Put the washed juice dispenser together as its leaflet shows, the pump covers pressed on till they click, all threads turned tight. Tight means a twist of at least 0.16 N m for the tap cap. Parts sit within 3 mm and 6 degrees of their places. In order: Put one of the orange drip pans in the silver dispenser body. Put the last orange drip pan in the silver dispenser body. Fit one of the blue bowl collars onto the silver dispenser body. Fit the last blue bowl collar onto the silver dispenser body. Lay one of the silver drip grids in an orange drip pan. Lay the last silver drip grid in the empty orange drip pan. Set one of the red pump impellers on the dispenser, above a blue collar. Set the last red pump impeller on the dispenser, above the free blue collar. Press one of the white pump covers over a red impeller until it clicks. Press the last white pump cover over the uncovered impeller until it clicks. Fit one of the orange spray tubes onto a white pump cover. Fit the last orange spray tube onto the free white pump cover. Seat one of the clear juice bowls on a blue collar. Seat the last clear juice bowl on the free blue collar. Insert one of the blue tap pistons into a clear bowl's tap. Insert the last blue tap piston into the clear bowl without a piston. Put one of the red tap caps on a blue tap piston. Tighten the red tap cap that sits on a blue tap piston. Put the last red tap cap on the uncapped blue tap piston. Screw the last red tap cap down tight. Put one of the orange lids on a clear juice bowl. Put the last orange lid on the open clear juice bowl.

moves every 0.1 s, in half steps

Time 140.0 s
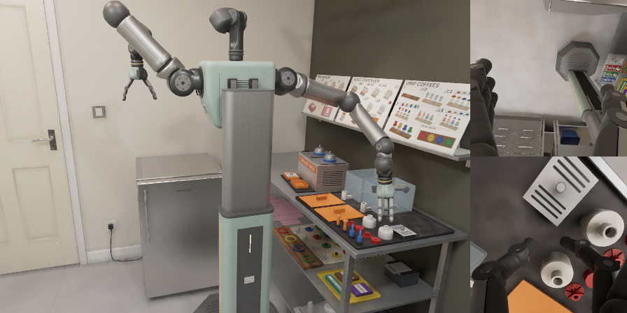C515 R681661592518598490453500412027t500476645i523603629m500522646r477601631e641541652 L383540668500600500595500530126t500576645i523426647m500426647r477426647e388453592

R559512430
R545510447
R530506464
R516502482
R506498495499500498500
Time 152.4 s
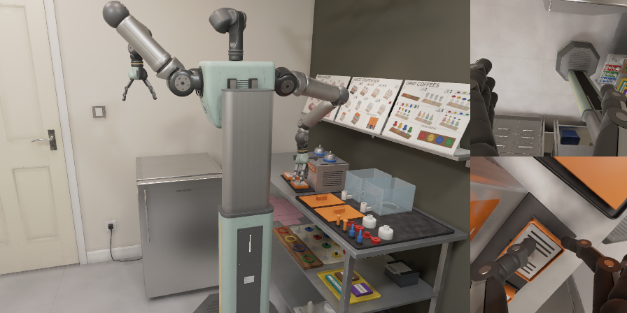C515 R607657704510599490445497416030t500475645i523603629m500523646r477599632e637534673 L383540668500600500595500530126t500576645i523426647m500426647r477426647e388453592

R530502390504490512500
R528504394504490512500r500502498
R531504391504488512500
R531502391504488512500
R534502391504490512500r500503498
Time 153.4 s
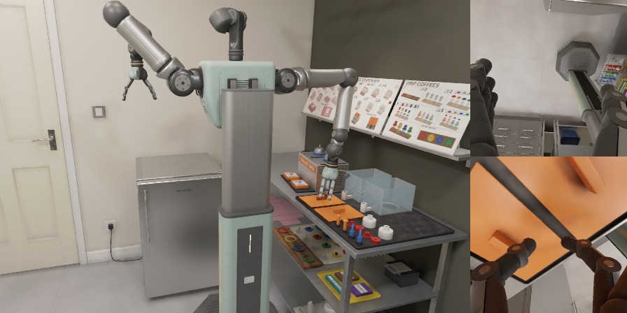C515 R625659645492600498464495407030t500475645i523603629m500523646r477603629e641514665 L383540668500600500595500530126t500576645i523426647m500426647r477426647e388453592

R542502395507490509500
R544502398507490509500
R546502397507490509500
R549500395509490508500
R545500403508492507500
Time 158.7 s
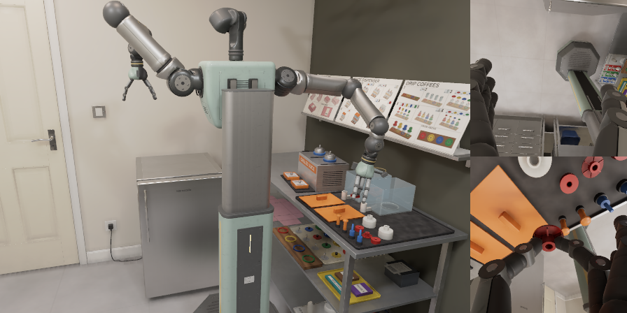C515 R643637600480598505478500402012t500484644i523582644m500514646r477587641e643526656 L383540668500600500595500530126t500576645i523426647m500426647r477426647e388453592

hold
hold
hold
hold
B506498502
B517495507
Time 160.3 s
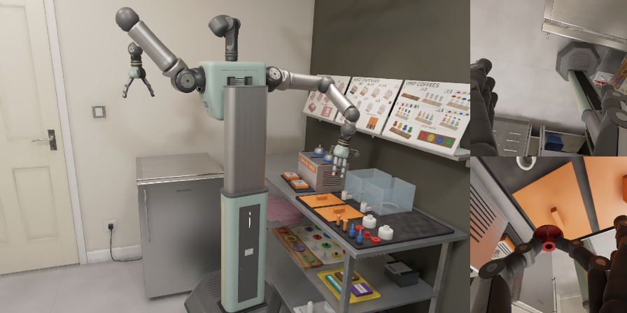C515 R638636675479598502492500400012t500484644i523582644m500514646r477587641e630525730 L370540706500600499590500543126t500576645i523426647m500426647r477426647e386453630

B528492511
B516495506
hold
hold
hold
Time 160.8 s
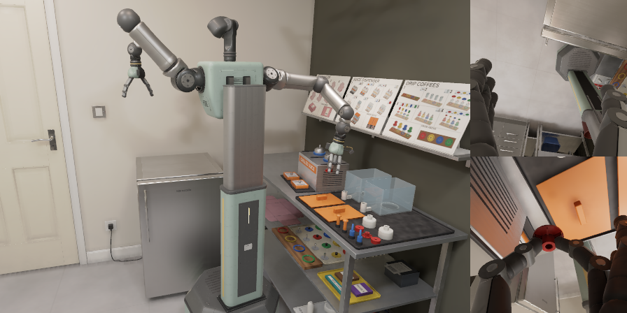C515 R636636687479598501495500400012t500484644i523582644m500514646r477587641e627526741 L368540711500600499589500545126t500576645i523426647m500426647r477426647e386453636

hold
hold
hold
hold
hold
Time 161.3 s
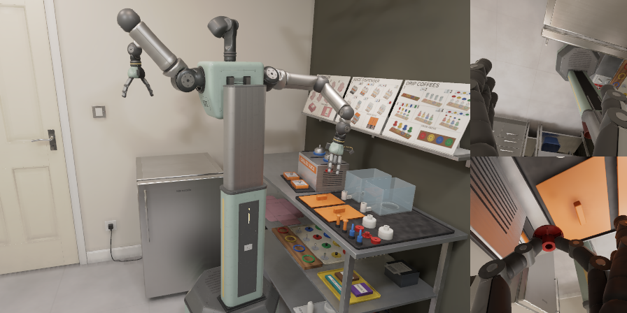C515 R636636687479598501495500400012t500484644i523582644m500514646r477587641e627525741 L368540711500600499589500545126t500576645i523426647m500426647r477426647e386453637

hold
R499484506500502500500
R498468520500504500500
R499456547500508500500
R497450574500512500500
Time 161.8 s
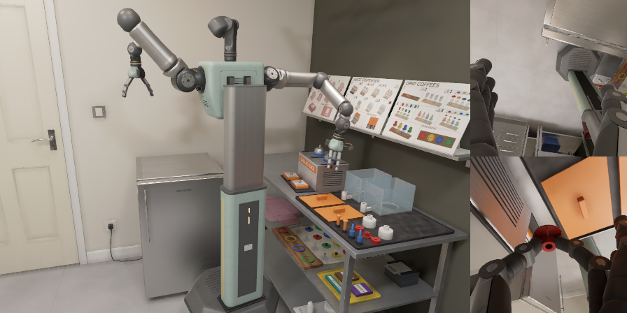C515 R636630691479598502491500400012t500484644i523582644m500514646r477587641e626519745 L368540710500600500589500545126t500576645i523426647m500426647r477426647e386453636

R496452588499512498500
R495456593497512500500
R495460593498512501500
R498462594500514500500
R501466594500512500500
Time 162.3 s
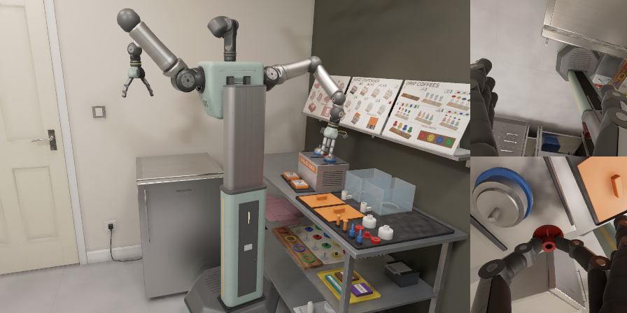C515 R635619717481598504479499402012t500484644i523582644m500514646r477587641e617496757 L368540710500600500589500545126t500576645i523426647m500426647r477426647e386453637

R502468596498512501500
R503472597498512501500
R506476597500512500500
R509482595500512500500
R513486594500510500500
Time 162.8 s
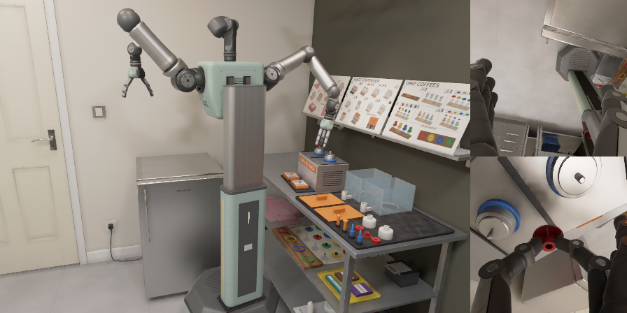C515 R636612744481598505468498405012t500484644i523582644m500514646r477587641e607482762 L368540711500600499589500545126t500576645i523426647m500426647r477426647e386453636

R514492588
R514498578500502500500
R514502556
R510502535
R504502515
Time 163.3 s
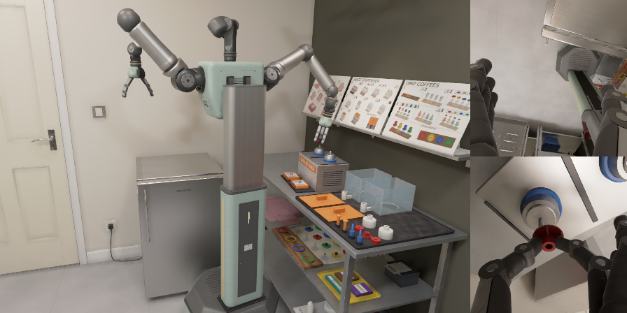C515 R640612763481598505465498406012t500484644i523582644m500514646r477587641e606481762 L368540711500600500589500545126t500576645i523426647m500426647r477426647e386453636

hold
hold
hold
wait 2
R499498496
hold
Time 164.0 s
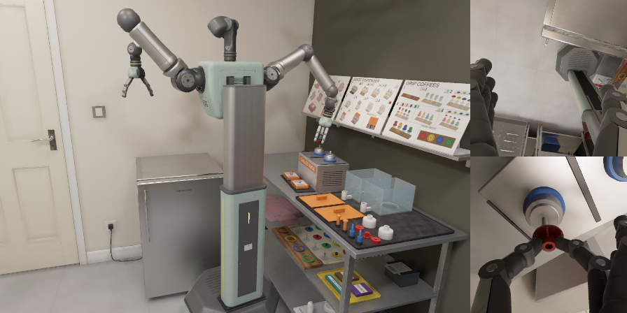C515 R640612764481598505465498406012t500484644i523582644m500514646r477587641e606481762 L368540710500600500589500545126t500576645i523426647m500426647r477426647e386453636

hold
hold
R503504500498500501500
R507512502
R508516501498500501500
R504514499
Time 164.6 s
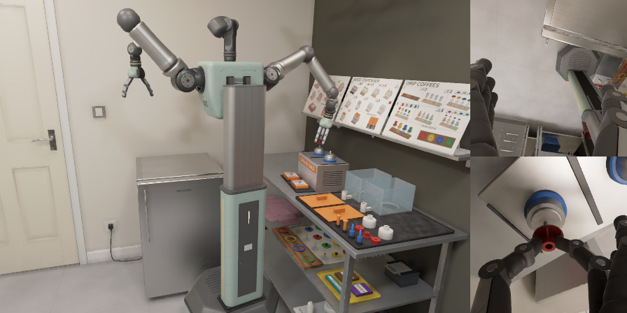C515 R641614764480598504465497406012t500484644i523582644m500514646r477587641e607483762 L368540710500600500589500545126t500576645i523426647m500426647r477426647e386453636

R502508499
hold
hold
hold
R498498497498500501500
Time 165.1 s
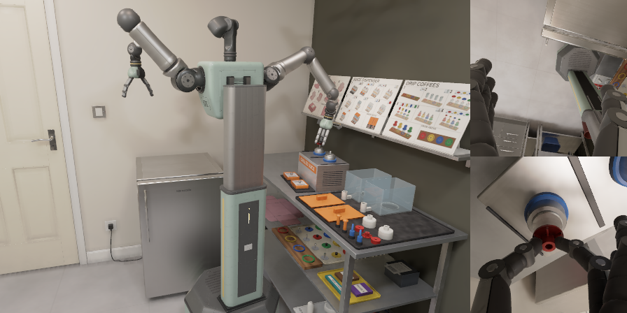C515 R642615765480598504465497406012t500484644i523582644m500514646r477587641e608484762 L368540710500600500589500545126t500576645i523426647m500426647r477426647e386453636

R499500498497500502500
R500502497497500502500
R500504497497500502500
R499506498496500501500
R499508498
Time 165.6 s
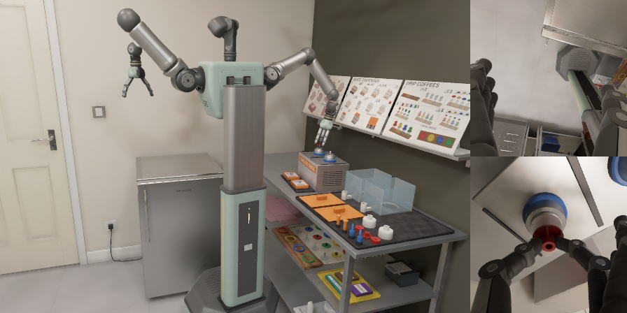C515 R642616765478598501465493406012t500484644i523582644m500514646r477587641e608485762 L368540710500600500589500545126t500576645i523426647m500426647r477426647e386453636

R498510497
R499510496
R499508496
R499508496
R499510496
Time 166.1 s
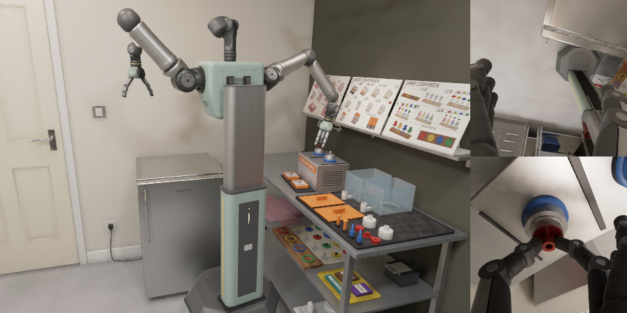C515 R641620765478598500465493406012t500484644i523582644m500514646r477587641e609487762 L368540710500600500589500545126t500576645i523426647m500426647r477426647e386453636

R499510496
R499510496
R499506498
R499502498
hold
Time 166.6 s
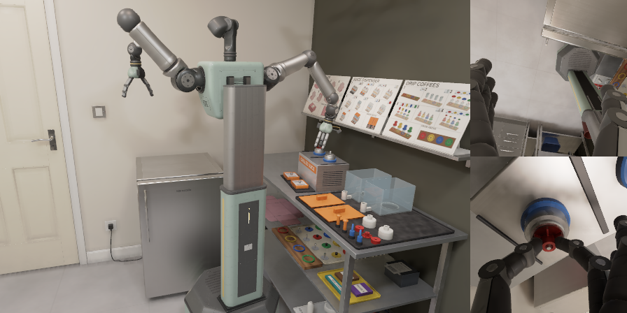C515 R641622765478598500465493406012t500484644i523582644m500514646r477587641e610489762 L368540710500600500589500545126t500576645i523426647m500426647r477426647e386453636

R499500496
hold
Rt500505499m500491497
Rt500501500m500499500
Rt500499500m500501500
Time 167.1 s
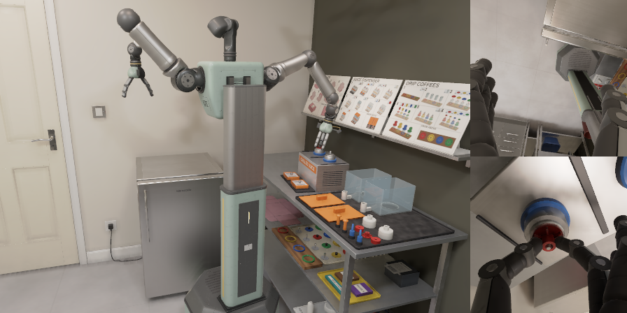C515 R641622765478598501465493406013t500484644i523582644m500515647r477587641e610489762 L368540710500600500589500545126t500576645i523426647m500426647r477426647e386453636

hold
Rt500499500m500501500
Rt500498500
Rt500495500m500504499
Rt500491500i500510494m500507499r500508495
Rt500489501i500513492m500506500
Rt500489501i500513492r500508494
Rt500497501i500510493r500508494
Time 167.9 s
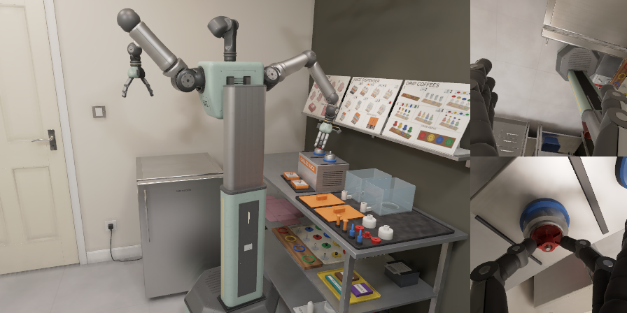C515 R641622764478598500465493406028t500476644i523591638m500522646r477593637e611489762 L368540710500600500589500545126t500576645i523426647m500426647r477426647e386453636

Rt500501500i500506495r500508493
R499498498i500504496r500507494
Rt500502500i500505495
Rr500504496
hold
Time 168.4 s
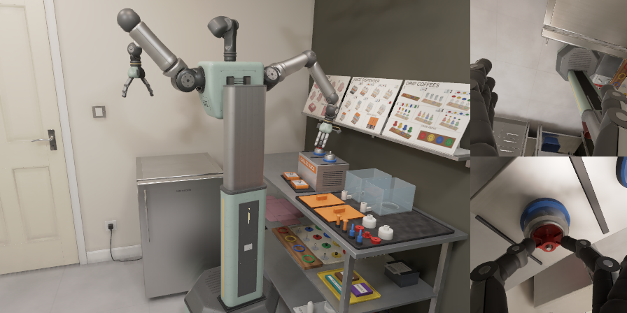C515 R641622765478598500465493406030t500475645i523601630m500522647r477599632e610489762 L368540710500600500589500545126t500576645i523426647m500426647r477426647e386453636

hold
R500486497
R498472497e488484507
R482466494e479476512
R464466487
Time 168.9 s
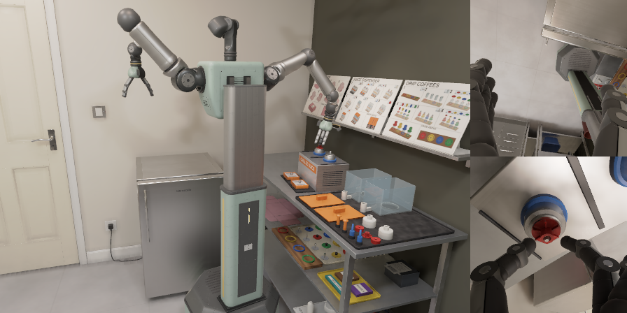C515 R640618764478598500465493406029t500475645i523602629m500522647r477599633e608486763 L368540710500600500589501545126t500576645i523426647m500426647r477426647e386453636

R449468481
R443474479
R452484482
R466492486
R484498492
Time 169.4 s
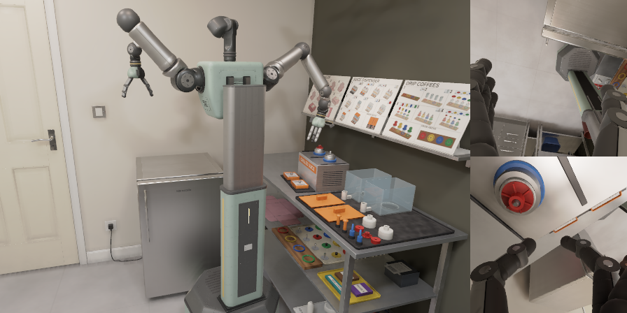C515 R628612760479598500465493406029t500475645i523602629m500522647r477599633e601478765 L368540710500600500589500545126t500576645i523426647m500426647r477426647e386453636

hold
hold
hold
B500500499
R498498497 B497501492
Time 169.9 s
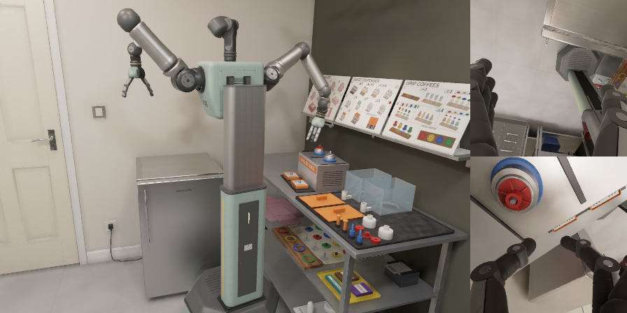C515 R627612760478598500465493406029t500475645i523602629m500522647r477599633e601478765 L368540711500600500589500545126t500576645i523426647m500426647r477426647e386453636

B493503479
B487506465
B482508452
B479509441
B477511434
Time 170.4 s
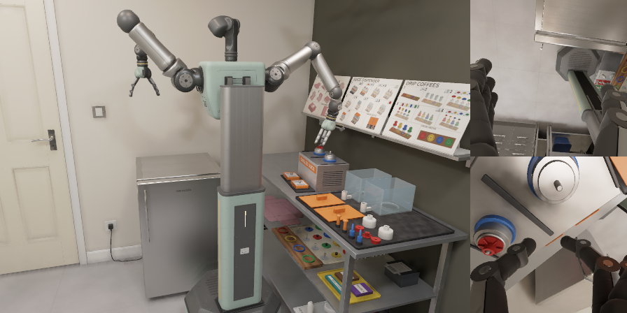C515 R638613738479598503454492411029t500475645i523602629m500522647r477599633e614478742 L375540720500600499594500534126t500576645i523426647m500426647r477426647e382453645

B475512429
B475512429
B475512429
B477510436
B480509443
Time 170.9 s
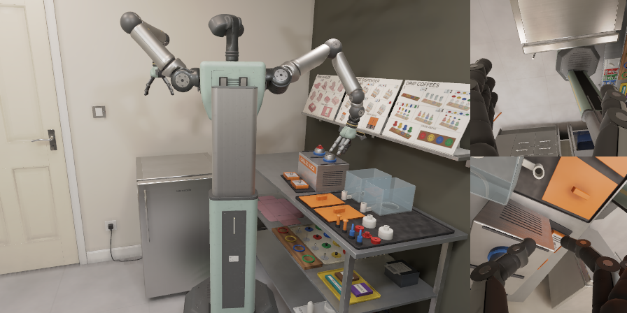C515 R651612680480598509431493428029t500475645i523602629m500522647r477599633e629478695 L394540737500600500600500506126t500576645i523426647m500426647r477426647e380453663

B484507454
B489505467
B494502483
R500498503500500500500
hold
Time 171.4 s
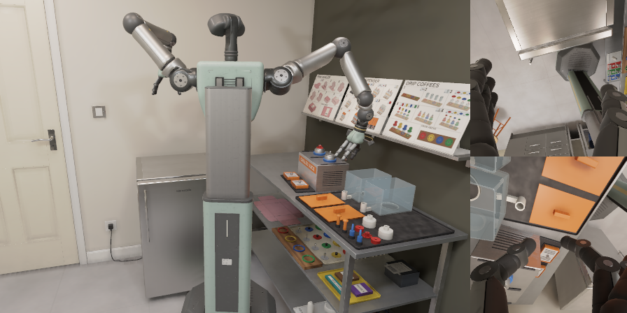C515 R652612658481598512424493436029t500475645i523602629m500522647r477599633e631478676 L402540742500600500600500495126t500576645i523426647m500426647r477426647e381453670

hold
hold
hold
hold
hold
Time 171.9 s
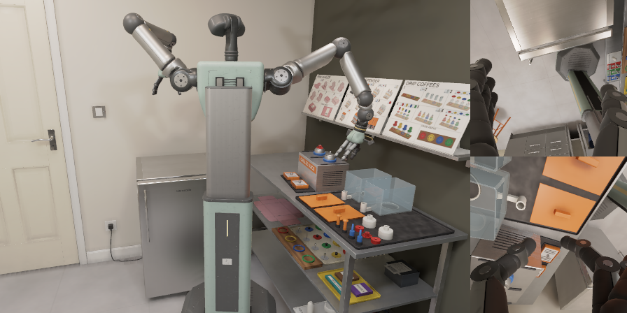C515 R652612659481598511424493436029t500475645i523602629m500522647r477599633e632478676 L402540743500600500600500495126t500576645i523426647m500426647r477426647e381453669

hold
hold
hold
R498506481500496497500
R496516460501490494500
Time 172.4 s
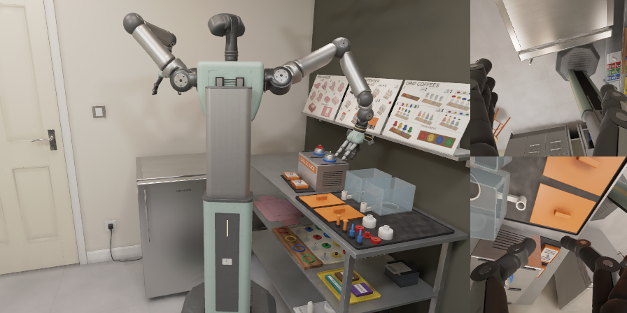C515 R652613657482598511425493435029t500475645i523602629m500522647r477599633e632478676 L402540743500600500600500495126t500576645i523426647m500426647r477426647e381453669

R495530435499482493500
R497542418501476492500
R498548410500474490500
R498550410498474488500
R496550408498474488500
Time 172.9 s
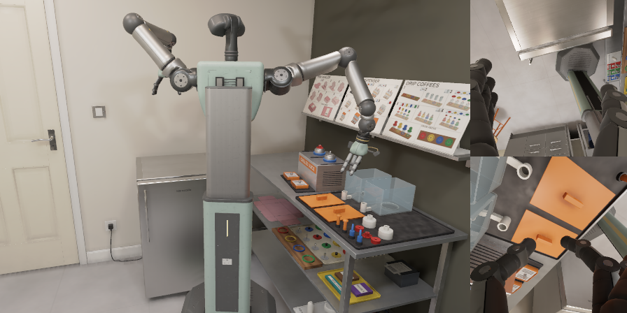C515 R652623639487599508438498421029t500475645i523602629m500522647r477599633e639491669 L402540742500600500600500495126t500576645i523426647m500426647r477426647e381453669

R496550408498474488500
R496550408497472490500
R498550407497472490500
R498550407497474490500
R496550408497474490500
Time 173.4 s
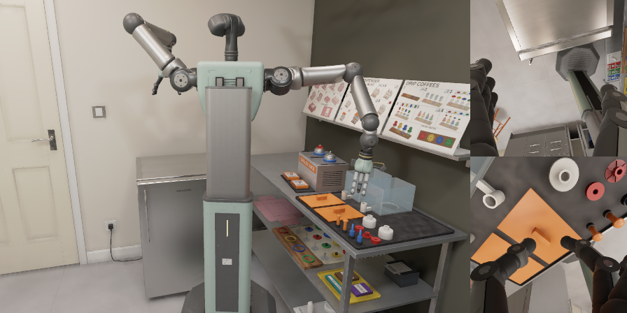C515 R651639612495600503463501407029t500475645i523602629m500522647r477599633e644509656 L402540742500600500600500495126t500576645i523426647m500426647r477426647e381453670

R495550407495476491500
R496550408497480492500
R496550408498488494500
R498550410
R497546416
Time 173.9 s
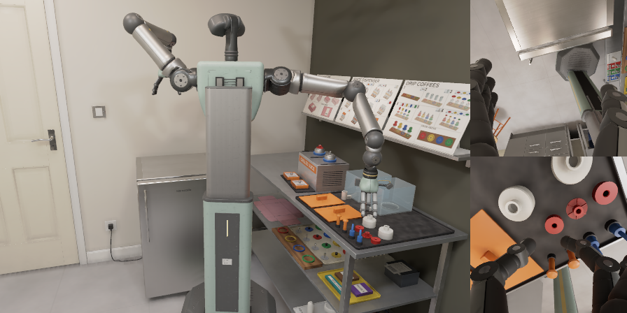C515 R651653587500600500477500403029t500475645i523602629m500522647r477599633e642530639 L402540742500600500600500495126t500576645i523426647m500426647r477426647e381453670

R497540428
R496530444
R499518463
R499508483
hold
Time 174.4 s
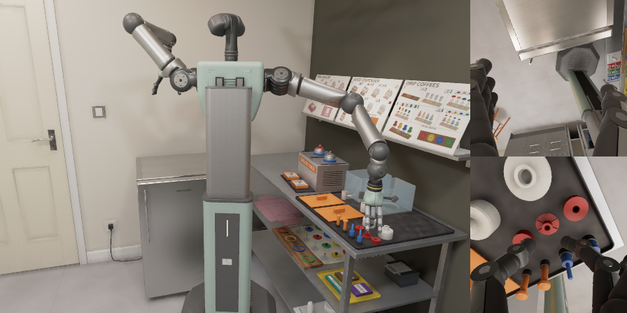C515 R651661574500600500477500403029t500475645i523602629m500522647r477599633e636540628 L402540742500600500600500495126t500576645i523426647m500426647r477426647e381453670

hold
R498498501500498500500
hold
hold
R497512500
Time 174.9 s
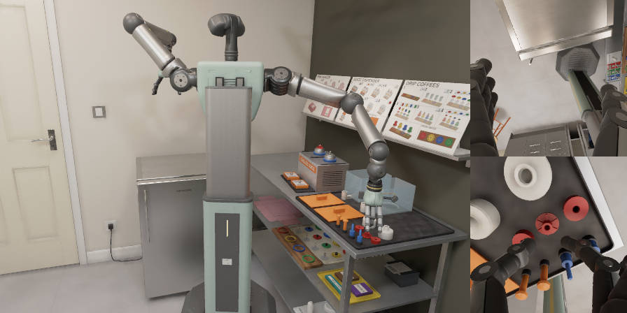C515 R651660574500600500478500402029t500475645i523602629m500522647r477599633e637540628 L402540742500600500600500495126t500576645i523426647m500426647r477426647e381453670

R498524501
R498534501
R498538501
R497536500
R499532498
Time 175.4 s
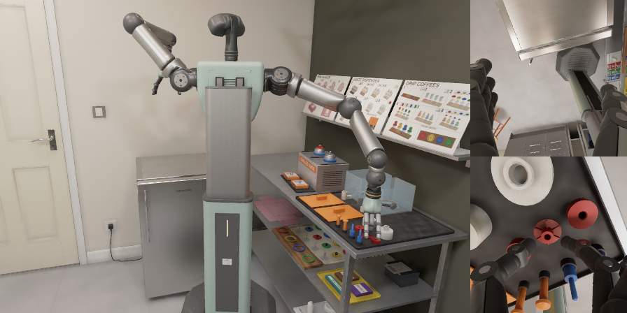C515 R651669574500600500478500402029t500475645i523602629m500522647r477599633e633546625 L402540742500600500600500495126t500576645i523426647m500426647r477426647e381453670

R499524498
R497518500
hold
R500502500
hold
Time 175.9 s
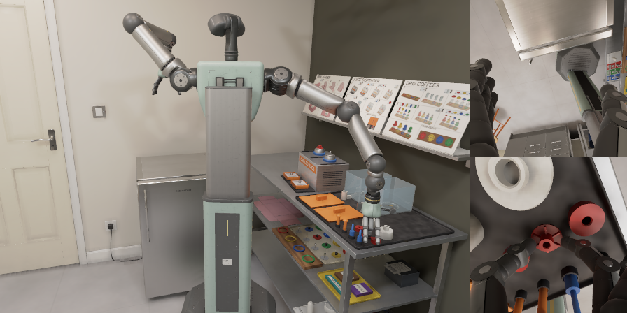C515 R651674574500600500478500402029t500475645i523602629m500522647r477599633e632549623 L402540742500600500600500495126t500576645i523426647m500426647r477426647e381453670

hold
Rt500501500m500498500
Rt500505500m500495500
hold
Rm500495500
Rt500505500m500495500
